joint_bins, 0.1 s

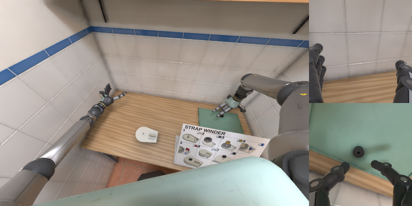R joints 83 60 -122 46 -58 22 -14, 493 -660 87, -1 0 -100, -13 99 0, 38, tips 0 -29 145, 23 103 129, 0 27 146, -23 103 129. L joints 30 33 -45 68 1 22 130, 764 171 204, 82 -58 3, -58 -81 -6, 126, tips 0 76 145, 23 -74 147, 0 -74 147, -23 -74 147. Torso joints 865. Camera 131 -16 767, 62 -11 -77, -18 -98 0

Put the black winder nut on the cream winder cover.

128 128 128 127 128 129 128 79 128 128 128 128 128 128 128 128 128 128 128 128 128 128 128 128 128 128 128 255 128 128 128 128 128 128 128 128 128 128 128 128 128
